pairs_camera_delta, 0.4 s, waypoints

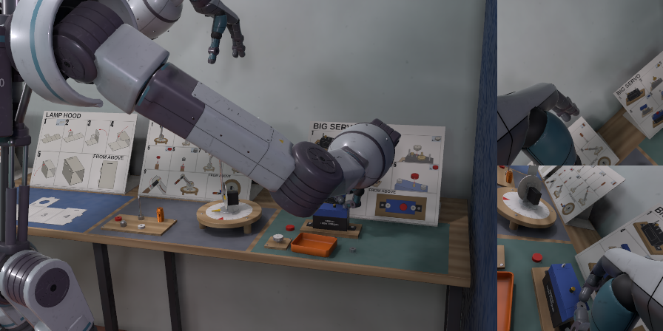R 282 116 1624, 5 95 31, -45 -25 86, 3, tips 25 41 133, 27 73 135, 9 56 80. L -64 -319 1623, 5 95 31, -52 29 -80, 119, tips 21 14 152, 30 -130 154, 6 -130 154. Base. Camera 704, -5 -95 -31

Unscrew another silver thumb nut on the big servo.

R: position x=-2 y=+1 z=+3 rotation rx=-2.2 ry=-44.5 rz=-13.6 grip=-3 thumb thumb_x=+0 thumb_y=+10 thumb_z=-4 index index_x=+1 index_y=-9 index_z=-4 middle middle_x=+0 middle_y=+0 middle_z=+0 | L: position x=+0 y=+1 z=+1 rotation rx=+0.0 ry=-0.1 rz=-0.1 | base forward=+0 left=+0 turn_left=+0.0
